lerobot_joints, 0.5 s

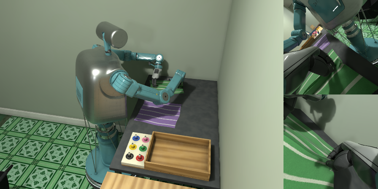R joints 60 5 -41 63 47 -59 -19, 637 -6 14, 6 8 -99, 64 76 10, 1, tips 16 44 122, 21 58 125, 4 60 124. L joints 70 24 -66 68 104 -90 -93, 479 104 14, -7 -8 -99, 64 76 -11, 0, tips 16 -45 122, 21 -59 125, 5 -58 124. Torso joints 251. Base. Camera -293 -1305 1072, 34 74 -58, 90 -44 -4
{"right_j1.pos": 59.8, "right_j2.pos": 5.3, "right_j3.pos": -41.2, "right_j4.pos": 62.7, "right_j5.pos": 46.7, "right_j6.pos": -59.5, "right_j7.pos": -18.6, "right_grip.pos": 1, "right_thumb_x.pos": 16.5, "right_thumb_y.pos": 43.7, "right_thumb_z.pos": 122.2, "right_index_x.pos": 21.2, "right_index_y.pos": 58.3, "right_index_z.pos": 124.8, "right_middle_x.pos": 3.9, "right_middle_y.pos": 60.2, "right_middle_z.pos": 123.9, "left_j1.pos": 70.1, "left_j2.pos": 24.4, "left_j3.pos": -66.2, "left_j4.pos": 67.9, "left_j5.pos": 104.2, "left_j6.pos": -90.4, "left_j7.pos": -92.6, "left_grip.pos": 0, "left_thumb_x.pos": 16.1, "left_thumb_y.pos": -45.4, "left_thumb_z.pos": 121.5, "left_index_x.pos": 21.1, "left_index_y.pos": -58.7, "left_index_z.pos": 124.6, "left_middle_x.pos": 4.7, "left_middle_y.pos": -58.2, "left_middle_z.pos": 123.8, "t1.pos": 251.1, "forward.pos": 0.0, "left.pos": 0.0, "turn_left.pos": 0.0}

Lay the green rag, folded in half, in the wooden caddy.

{"right_j1.pos": 60.2, "right_j2.pos": 5.3, "right_j3.pos": -41.1, "right_j4.pos": 63.0, "right_j5.pos": 46.7, "right_j6.pos": -60.0, "right_j7.pos": -18.3, "right_grip.pos": 0, "right_thumb_x.pos": 16.5, "right_thumb_y.pos": 48.8, "right_thumb_z.pos": 120.2, "right_index_x.pos": 20.2, "right_index_y.pos": 52.3, "right_index_z.pos": 122.8, "right_middle_x.pos": 4.0, "right_middle_y.pos": 59.2, "right_middle_z.pos": 123.5, "left_j1.pos": 70.4, "left_j2.pos": 24.6, "left_j3.pos": -66.0, "left_j4.pos": 68.5, "left_j5.pos": 104.3, "left_j6.pos": -90.7, "left_j7.pos": -92.0, "left_grip.pos": 0, "left_thumb_x.pos": 16.6, "left_thumb_y.pos": -47.1, "left_thumb_z.pos": 120.4, "left_index_x.pos": 21.0, "left_index_y.pos": -53.1, "left_index_z.pos": 122.4, "left_middle_x.pos": 4.7, "left_middle_y.pos": -57.5, "left_middle_z.pos": 123.9, "t1.pos": 251.3, "forward.pos": -0.1, "left.pos": -0.1, "turn_left.pos": 0.0}
